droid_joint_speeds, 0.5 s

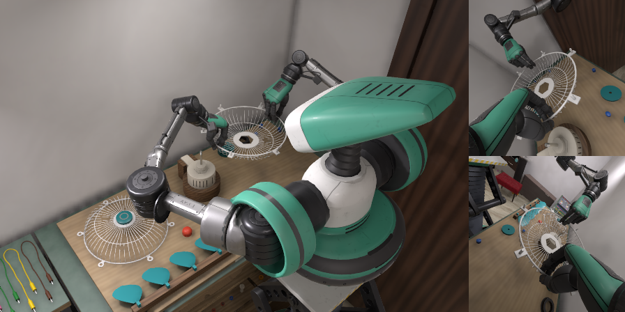R joints 53 51 -33 80 98 -97 -69, 487 -290 245, 0 1 -100, 1 100 1, 0, tips 16 40 125, 23 54 125, 7 53 125, -10 42 56, -22 41 51. L joints 84 27 -80 82 105 -65 -40, 491 -28 247, 0 0 -100, 0 100 0, 0, tips 15 -38 124, 24 -52 125, 6 -52 124, -10 -43 56, -22 -42 51. Torso joints 351. Base. Camera -349 637 1159, 56 -49 -67, -64 -77 4

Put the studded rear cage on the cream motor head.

[0.23, -0.41, -0.17, -0.10, -0.20, 0.07, 0.27, 0.99, 0.000, 0.000, 0.000, 0.000, 0.000, 0.000, 0.000, 0.000, 0.000, 0.000, 0.000, 0.000, 0.000, 0.000, 0.000, 0.02, 0.27, 0.08, -0.16, 0.20, -0.22, -0.40, 1.00, 0.000, 0.000, 0.000, 0.000, 0.000, 0.000, 0.000, 0.000, 0.000, 0.000, 0.000, 0.000, 0.000, 0.000, 0.000, -0.001, 0.000, 0.000, 0.000]
